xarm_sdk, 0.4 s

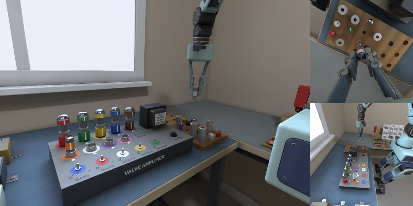R 474 -167 195, 1 0 -100, 72 70 0, 19. Base. Camera 51 382 297, 76 -60 -24, -61 -79 5
arm.set_servo_cartesian([474.4, -166.8, 195.2, 179.8, 0.2, 134.1])
arm.set_gripper_position(119)
base.move(0.0, 0.0, 0.0)

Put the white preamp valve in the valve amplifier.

arm.set_servo_cartesian([474.2, -50.3, 202.7, 179.7, -0.4, 129.9])
arm.set_gripper_position(53)
base.move(0.1, -0.1, 0.0)
